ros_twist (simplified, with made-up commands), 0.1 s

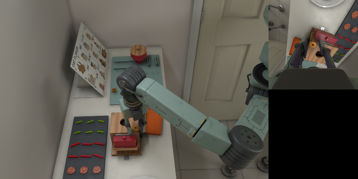R 721 17 910, 0 0 -100, 99 17 0, 36. Camera 781 599 1728, -8 -68 -73, -98 17 -5

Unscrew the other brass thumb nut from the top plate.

twist: {linear: {x: 0.000, y: 0.000, z: 0.000}, angular: {x: -0.01, y: 0.02, z: -2.20}}
gripper: {position: 0.036}
